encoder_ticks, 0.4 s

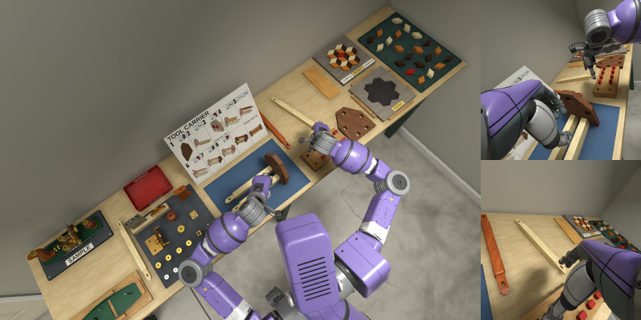R joints 103 73 -55 104 53 -93 79, 543 -438 116, 10 8 -99, 58 -81 0, 91, tips 15 -6 125, 24 98 127, 6 101 125, -10 41 66. L joints 122 16 -61 109 70 -81 49, 465 -120 223, 0 -20 -98, -73 67 -14, 30, tips 15 -24 124, 24 -69 125, 6 -70 125, -10 -40 67. Torso joints 330. Base. Camera 223 89 1349, 33 -16 -93, -61 -79 -8
3217,2884,1418,3230,2645,991,2951,91,15,-6,125,24,98,127,6,101,125,-10,41,66,3439,2232,1349,3283,2842,1127,2605,30,15,-24,124,24,-69,125,6,-70,125,-10,-40,67,330,0,0,2048

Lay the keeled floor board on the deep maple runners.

3216,2884,1418,3229,2646,993,2950,91,15,-7,125,24,101,125,6,101,125,-10,41,65,3439,2230,1348,3281,2841,1127,2605,30,15,-24,124,24,-69,125,6,-70,125,-10,-40,67,330,5,-30,2064
